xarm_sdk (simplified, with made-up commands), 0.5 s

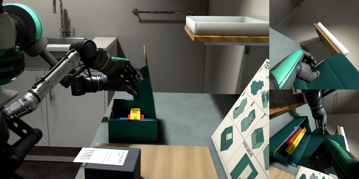R 536 -97 956, 73 -7 -68, 9 100 -1, 0, tips 16 32 124, 19 45 124, 4 44 123, -12 63 121, -28 48 109. L 544 70 968, 92 -38 8, -38 -92 -1, 22, tips 16 -27 124, 20 -65 125, 4 -64 125, -13 -65 121, -25 -52 106. Base. Camera 583 -1133 1245, -4 96 -26, 100 5 1
right.set_servo_cartesian([536.4, -96.6, 956.2, -179.3, 46.9, 175.2])
right.set_gripper_position(0)
right.move_thumb(15.6, 31.5, 124.3)
right.move_index(18.7, 45.3, 123.6)
right.move_middle(3.9, 43.9, 123.5)
right.move_ring(-12.2, 63.0, 120.9)
right.move_little(-27.8, 48.4, 109.4)
left.set_servo_cartesian([544.1, 69.6, 967.5, -10.1, -85.3, 167.7])
left.set_gripper_position(198)
left.move_thumb(15.6, -27.4, 124.3)
left.move_index(20.5, -65.4, 124.8)
left.move_middle(3.9, -64.3, 124.7)
left.move_ring(-12.7, -64.8, 121.3)
left.move_little(-25.3, -51.8, 106.4)
base.move(0.0, 0.0, 0.0)

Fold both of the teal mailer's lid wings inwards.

right.set_servo_cartesian([536.6, -96.1, 955.8, -179.3, 46.9, 175.3])
right.move_thumb(15.6, 50.5, 118.3)
right.move_index(19.5, 36.5, 119.7)
right.move_middle(4.8, 42.0, 122.7)
right.move_ring(-12.2, 62.9, 120.8)
left.set_servo_cartesian([544.3, 69.3, 967.7, -8.3, -85.3, 166.0])
left.set_gripper_position(197)
left.move_thumb(15.6, -27.1, 124.3)
left.move_index(20.3, -65.0, 125.6)
left.move_middle(4.1, -64.1, 125.2)
left.move_ring(-12.4, -65.0, 121.7)
left.move_little(-23.5, -47.0, 103.8)
